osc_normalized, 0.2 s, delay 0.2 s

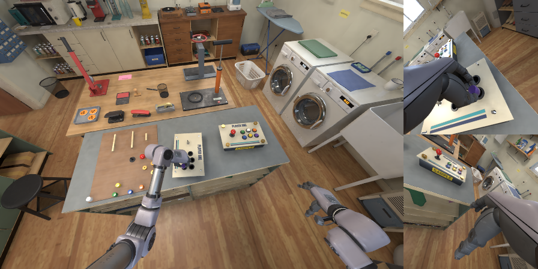R 399 -420 194, 0 0 -100, 100 0 0, 96, tips 15 -12 123, 26 105 124, 5 106 125, -16 106 122, -40 102 103. L 474 174 99, 0 0 -100, -41 91 0, 16, tips 15 -31 124, 22 -63 125, 5 -61 125, -12 -43 56, -28 -40 51. Base. Head 11 57. Camera 228 14 855, 53 11 -84, 20 -98 0

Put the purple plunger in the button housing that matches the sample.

[0.000, 0.000, 0.000, 0.000, 0.000, 0.000, -1.00, 0.000, 0.000, 0.000, 0.000, 0.000, 0.000, 0.000, 0.000, 0.000, 0.000, 0.000, 0.000, 0.000, 0.000, 0.000, 0.002, -0.009, -0.025, 0.000, 0.000, 0.000, 0.97, 0.000, 0.000, 0.000, 0.000, 0.000, 0.000, 0.000, 0.000, 0.000, 0.000, 0.000, 0.000, 0.000, 0.000, 0.000, 0.000, 0.000, 0.000, 0.000, 0.000]
